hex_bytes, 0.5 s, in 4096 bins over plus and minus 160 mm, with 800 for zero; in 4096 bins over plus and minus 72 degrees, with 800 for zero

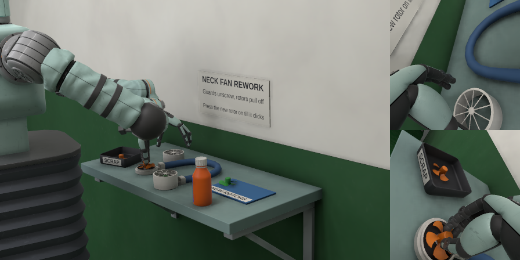R -175 545 1815, 0 100 0, -10 0 100, 7, tips 12 29 104, 20 48 105, 6 49 105. L -92 529 1931, 0 100 1, -99 0 12, 81, tips 12 10 103, 20 -89 104, 5 -89 105. Base. Camera 585, -1 24 97, 100 4 0

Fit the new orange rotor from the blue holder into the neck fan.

7FE7FE842800800800FFF800800800800800800800800800800800800800800800000800800800800800800800800800800800800
